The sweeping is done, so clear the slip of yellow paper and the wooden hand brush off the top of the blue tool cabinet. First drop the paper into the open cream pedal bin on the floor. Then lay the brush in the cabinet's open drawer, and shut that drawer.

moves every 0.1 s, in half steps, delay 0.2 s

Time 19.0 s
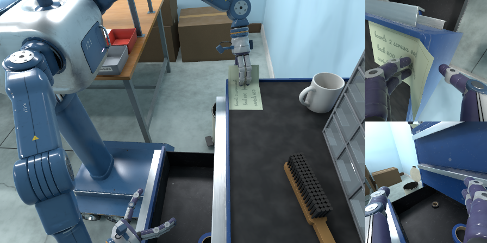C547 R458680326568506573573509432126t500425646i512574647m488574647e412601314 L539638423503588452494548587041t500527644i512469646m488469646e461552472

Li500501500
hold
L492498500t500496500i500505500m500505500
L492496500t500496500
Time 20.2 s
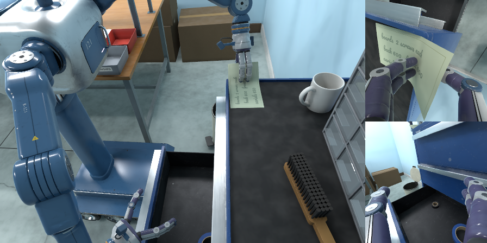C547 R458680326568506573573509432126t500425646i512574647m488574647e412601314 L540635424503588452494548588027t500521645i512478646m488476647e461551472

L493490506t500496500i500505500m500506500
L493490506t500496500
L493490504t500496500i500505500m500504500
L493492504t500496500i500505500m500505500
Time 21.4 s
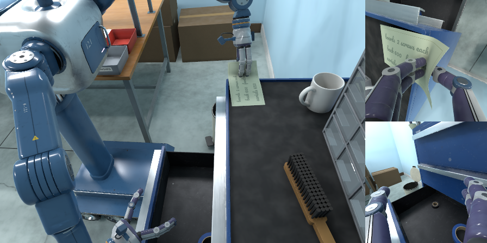C547 R458680326568506573573509432126t500425646i512574647m488574647e412601314 L540632427502588452494548588000t500509646i512493647m488491647e461550474

Lt500499499i500507499m500508499
Lt500491496i500507497m500509496
Lt500480490i500516492m500517492
L491498498t500470483i500522487m500522487
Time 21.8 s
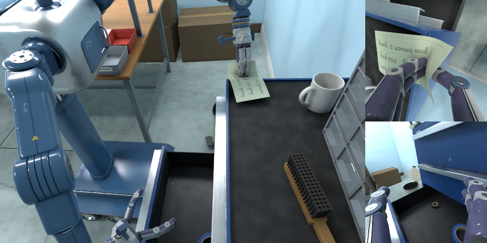C547 R458680326568506573573509432126t500425646i512574647m488574647e412601314 L540632427502588452494548588000t500510647i512496648m488494648e461550474

Lt500470481i500524486m500522487
hold
Lt500472482
hold
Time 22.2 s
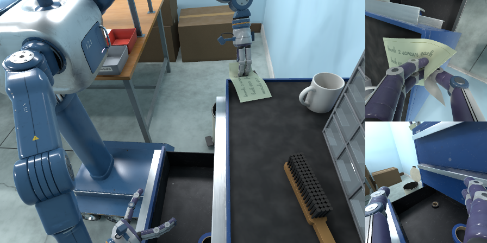C547 R458680326568506573573509432126t500425646i512574647m488574647e412601314 L540632427502588452494548588000t500506646i512496647m488498646e461550474

hold
hold
hold
hold
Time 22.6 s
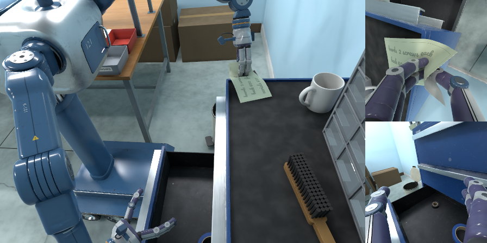C547 R458680326568506573573509432126t500425646i512574647m488574647e412601314 L540632427502588452494548588000t500506646i512496647m488498646e461550474

R506474492495494497500t500506500i500493500m500493500
R518448483490486494500t500512500i500488500m500488500
R529426474483480490500i500489500m500489500
R531412469480480485500t500510499i500490499m500490499
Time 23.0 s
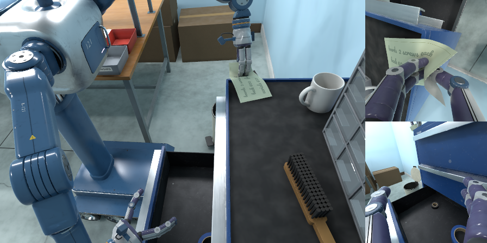C547 R461675325564507576576505435119t500431646i512567647m488567647e410597313 L540632426502588452494548588000t500506646i512496647m488498646e461550474

R531408469477482481500t500507500i500489500m500489500
R532406471476482479500t500506500i500489500m500489500
R535408475474482480500t500506500i500488500m500488500
R538408478473484482500t500506500i500489500m500489500
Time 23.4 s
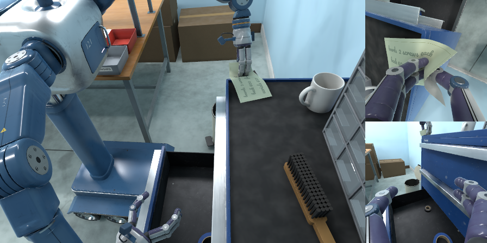C547 R468658319554513583584484448095t500442646i512554647m488554647e404585310 L540632427502588452494548588000t500506646i512496647m488498646e461550474

R541408481472484487500t500507500i500490500m500490500
R541412483471486491500t500508500i500495500m500495500
R548414486467488494500t500509500i500497500m500497500
R550422487464492497500t500505500i500500499m500500499
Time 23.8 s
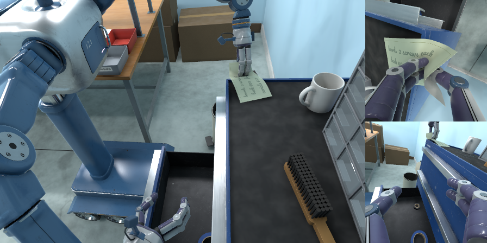C547 R478641314545526586587466464076t500449646i512542647m488542647e403576310 L540632426502588452494548588000t500506646i512496647m488498646e461550474

R549432492465496501500t500504500i500493499m500493499
R552436493464500505500t500501500i500499500m500499500
R554446494464504505500t500503500
R555452496464506505500t500503500
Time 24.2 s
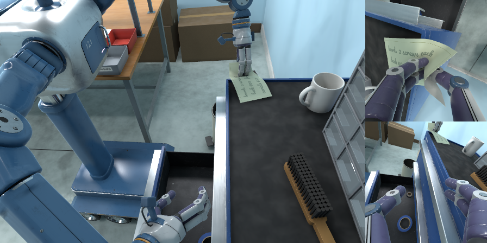C547 R491627311541547578588459479067t500455646i512539646m488539646e407565314 L540632426502588452494548588000t500506646i512496647m488498646e461550474

R555460498464508505500
R555464498464510503500
R556470500463512501500
R554472503463512499500
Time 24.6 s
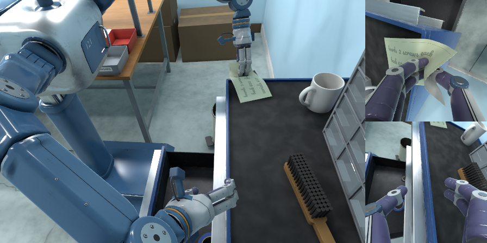C547 R505619309542567561589457486066t500458646i512540647m488540647e414556321 L540632427503588452494548588000t500506646i512496647m488498646e461550474

R554478503463512499500
R557480504463512499500
R557484504465510499500
R555488505465510499500
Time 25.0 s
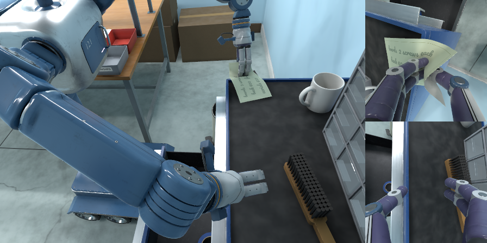C547 R519615309546581537588453492066t500458646i512541647m488541647e420548329 L540632427503588452494548588000t500506646i512496647m488498646e461550474

R555490507462510497500
R553490507462508497500
R553490507463508499500
R551490506465510501500
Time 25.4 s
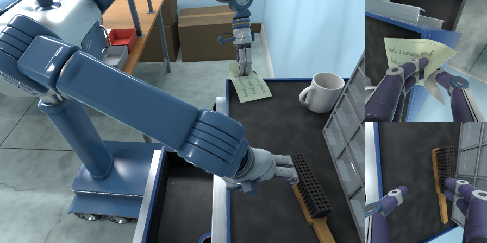C547 R533613310549587512587451500066t500458646i512541647m488541647e429545339 L540632427503588452494548588000t500506646i512496647m488498646e461550474

R546490509469510500500
R536494512473508501500
R523496511478508502500
R513496509484508500500
